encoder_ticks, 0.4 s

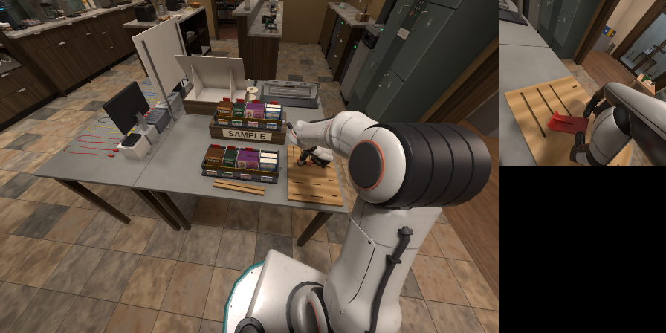R joints -24 21 109 -64 53 93, 637 140 62, 4 6 -100, 68 -73 -1, 21, tips 24 37 155, 24 96 156, 9 64 89, -14 60 80, -31 59 73. Torso joints 447. Base. Camera 11 189 712, 58 26 -77, 41 -91 0
1772,2290,3285,1325,2652,3108,21,24,37,155,24,96,156,9,64,89,-14,60,80,-31,59,73,447,0,0,2048

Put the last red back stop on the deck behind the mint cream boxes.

1764,2286,3245,1335,2724,3020,6,25,42,154,24,92,155,9,64,89,-14,61,80,-31,59,73,447,0,0,2048
